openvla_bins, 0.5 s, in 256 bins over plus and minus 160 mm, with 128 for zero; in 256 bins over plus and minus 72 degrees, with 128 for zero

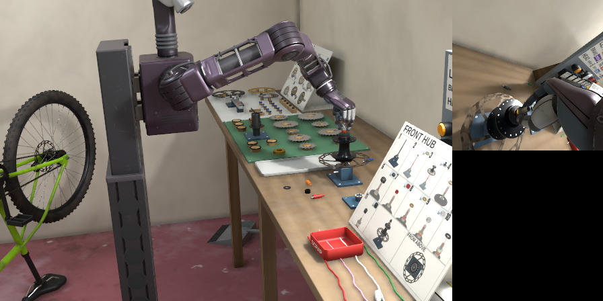R 363 -73 1791, 6 95 30, 84 11 -53, 6, tips 13 25 104, 13 50 106, 5 37 62, -8 34 55, -18 32 50. Base. Camera 673, -6 -95 -30

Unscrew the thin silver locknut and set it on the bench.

129 128 128 127 101 120 0 131 144 118 131 113 117 128 128 125 128 128 125 129 128 126 128 128 128
